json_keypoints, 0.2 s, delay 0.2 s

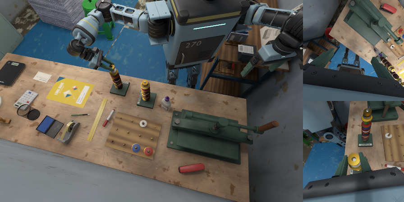R 87 -548 263, 17 69 -70, 97 -23 1, 32. L 427 61 496, 0 0 -100, 0 -100 0, 110. Base. Camera 694 -418 985, -42 7 -91, 20 98 -1
{"right": {"points": [66.2, -631.5, 347.4, 61.3, -542.4, 263.1, 111.9, -554.5, 263.5]}, "left": {"points": [426.9, 60.5, 615.9, 426.8, -4.4, 495.9, 426.8, 125.6, 496.0]}, "base": [0.0, 0.0, 0.000]}

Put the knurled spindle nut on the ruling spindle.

{"right": {"points": [66.5, -630.8, 338.7, 65.2, -543.2, 253.7, 107.8, -553.4, 253.9]}, "left": {"points": [426.9, 60.6, 616.0, 426.8, -4.3, 495.9, 426.8, 125.7, 496.0]}}
